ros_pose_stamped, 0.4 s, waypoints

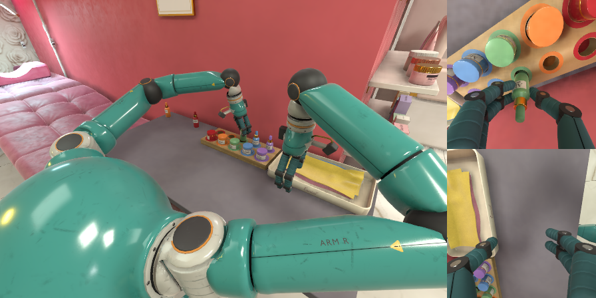R 426 -261 143, 9 -1 -100, -100 0 -9, 79, tips 0 -49 146, 12 47 146, -12 47 147. L 658 42 75, 23 -13 -96, 50 87 0, 19, tips 0 19 145, 12 -18 146, -12 -17 146. Base. Camera -10 -379 503, 65 52 -55, 61 -79 -2
right_pose: {position: {x: 0.4260, y: -0.2609, z: 0.1434}, orientation: {x: -0.705, y: 0.708, z: -0.034, w: 0.029}}
right_gripper: {position: 0.0788}
right_thumb: {thumb_x: 0.0000, thumb_y: -0.0487, thumb_z: 0.1456}
right_index: {index_x: 0.0115, index_y: 0.0473, index_z: 0.1464}
right_middle: {middle_x: -0.0115, middle_y: 0.0471, middle_z: 0.1465}
left_pose: {position: {x: 0.6577, y: 0.0424, z: 0.0753}, orientation: {x: 0.257, y: 0.957, z: -0.034, w: 0.129}}
left_gripper: {position: 0.0193}
left_thumb: {thumb_x: 0.0000, thumb_y: 0.0194, thumb_z: 0.1452}
left_index: {index_x: 0.0115, index_y: -0.0175, index_z: 0.1461}
left_middle: {middle_x: -0.0115, middle_y: -0.0166, middle_z: 0.1464}
base: {forward: 0.0000, left: 0.0000, turn_left: 0.000}

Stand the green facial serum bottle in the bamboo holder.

right_thumb: {thumb_x: 0.0000, thumb_y: -0.0484, thumb_z: 0.1456}
right_index: {index_x: 0.0115, index_y: 0.0476, index_z: 0.1462}
right_middle: {middle_x: -0.0115, middle_y: 0.0475, middle_z: 0.1465}
left_pose: {position: {x: 0.6563, y: 0.0430, z: 0.0721}, orientation: {x: 0.257, y: 0.957, z: -0.034, w: 0.129}}
left_gripper: {position: 0.0049}
left_thumb: {thumb_x: 0.0000, thumb_y: 0.0119, thumb_z: 0.1428}
left_index: {index_x: 0.0115, index_y: -0.0125, index_z: 0.1444}
left_middle: {middle_x: -0.0115, middle_y: -0.0090, middle_z: 0.1438}
base: {forward: -0.0001, left: -0.0002, turn_left: 0.000}
